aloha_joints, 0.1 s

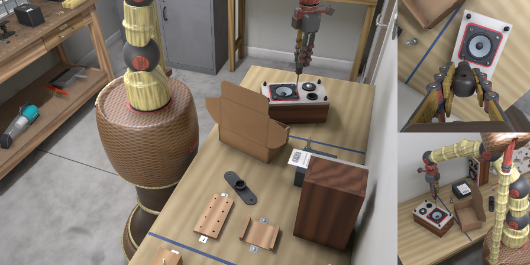R joints -29 7 26 89 0 58 168, 525 270 276, 0 -1 -100, -66 75 0, 29. Torso joints 286. Base. Camera 692 -876 935, -35 66 -66, 91 41 -7
[-0.500, 0.128, 0.458, 1.547, -0.003, 1.010, 2.924, 0.22, 0.286, 0.000, 0.000, 0.000]

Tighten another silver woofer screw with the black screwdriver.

[-0.506, 0.119, 0.447, 1.544, -0.006, 1.033, 2.583, 0.16, 0.286, 0.000, 0.000, 0.000]
